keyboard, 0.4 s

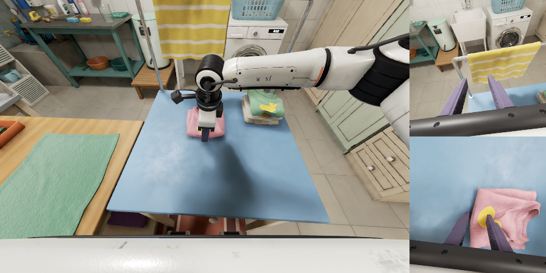R 1 410 335, -5 99 15, 5 -14 99, 42. L -149 35 506, 5 61 79, 100 1 -7, 50. Base. Head 0 52. Camera 1229, 0 79 61, 100 0 0

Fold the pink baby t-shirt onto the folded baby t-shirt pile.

R> d1 w4 x19 L> a3 r11 w5 i2 q1 l1
